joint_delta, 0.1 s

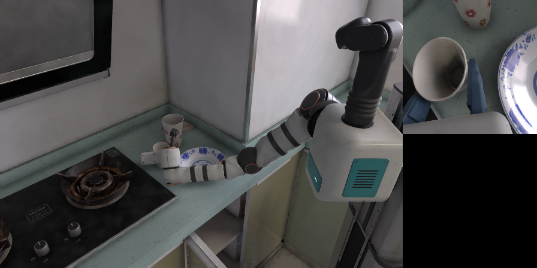R joints 39 1 43 -55 -77 -90, 548 -378 847, 14 -81 -57, -98 -18 0, 55. Torso joints 754. Camera 394 638 1620, 2 -83 -55, -100 -2 -1

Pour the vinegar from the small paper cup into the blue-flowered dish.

R494500499499510507499
